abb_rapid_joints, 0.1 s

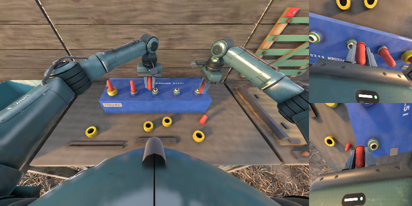R joints 72 41 -61 82 75 -104 125, 535 -260 193, -1 2 -100, 100 1 -1, 26. L joints 85 6 -80 58 80 -96 51, 562 24 198, -1 1 -100, 0 100 1, 27. Torso joints 429. Base. Head 0 48. Camera 108 0 555, 67 0 -74, 0 -100 0
T_ROB_R: MoveAbsJ [71.6,40.7,-61.3,81.7,74.5,-103.6,125.2], vmax, fine, tool0;
T_ROB_R: g_MoveTo 26.3;
T_ROB_L: MoveAbsJ [85.0,6.0,-79.6,58.0,80.3,-96.4,51.3], vmax, fine, tool0;
T_ROB_L: g_MoveTo 26.7;
Set_torso [428.8];
Set_base [0.0,0.0,0.0];
Set_head [-0.1,47.9];

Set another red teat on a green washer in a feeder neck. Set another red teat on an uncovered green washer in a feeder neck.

T_ROB_R: MoveAbsJ [75.1,37.2,-61.7,70.8,72.6,-103.4,118.0], vmax, fine, tool0;
T_ROB_R: g_MoveTo 25.1;
T_ROB_L: MoveAbsJ [86.9,-3.5,-79.6,40.7,79.2,-94.9,43.7], vmax, fine, tool0;
T_ROB_L: g_MoveTo 25.8;
Set_head [0.0,47.7];
